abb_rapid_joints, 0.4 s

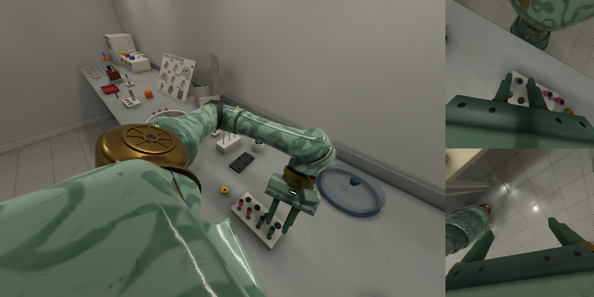R joints 91 31 80 94 48 132 8, 199 -677 196, 0 0 -100, 0 -100 0, 110. L joints 73 52 -73 125 138 -107 -41, 314 150 122, -41 -28 -87, -56 83 0, 31. Torso joints 287. Base. Head 65 43. Camera 122 75 528, 31 66 -68, 91 -42 0
T_ROB_R: MoveAbsJ [91.4,31.2,80.0,93.7,48.0,131.6,8.4], vmax, fine, tool0;
T_ROB_R: g_MoveTo 110.0;
T_ROB_L: MoveAbsJ [73.4,51.8,-72.6,125.2,138.1,-106.9,-40.9], vmax, fine, tool0;
T_ROB_L: g_MoveTo 30.6;
Set_torso [287.3];
Set_base [0.0,0.0,0.0];
Set_head [64.9,43.0];

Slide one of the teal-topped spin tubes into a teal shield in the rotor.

T_ROB_R: MoveAbsJ [91.4,31.2,80.0,93.8,48.0,131.6,8.3], vmax, fine, tool0;
T_ROB_L: MoveAbsJ [72.5,52.0,-72.7,124.9,137.3,-106.8,-41.6], vmax, fine, tool0;
Set_base [0.1,-0.1,0.0];
